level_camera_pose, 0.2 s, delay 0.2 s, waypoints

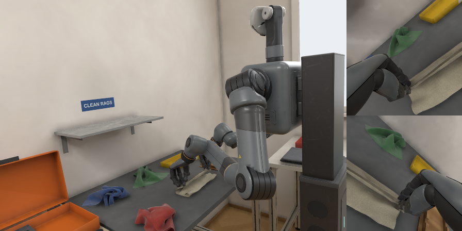R 140 447 1206, 1 100 1, -77 1 63, 0, tips 15 38 124, 24 51 125, 6 52 126, -13 48 121. L 4 448 1032, 1 100 0, 78 -1 -63, 0, tips 16 -36 124, 24 -50 125, 6 -50 125, -13 -47 121. Base. Camera 502, -1 13 99, 100 8 0
R535612551501600501423501563000t500500500i500500500m500500500r500500500 L501612508501600500578499437000t500500500i500500500m500500500r500500500 B500500500

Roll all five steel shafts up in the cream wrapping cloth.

R538614549502600501423501563000t506532485i498481491m500489494r500501500 L504614505500600500578500437000t505468485i498520491m500509494
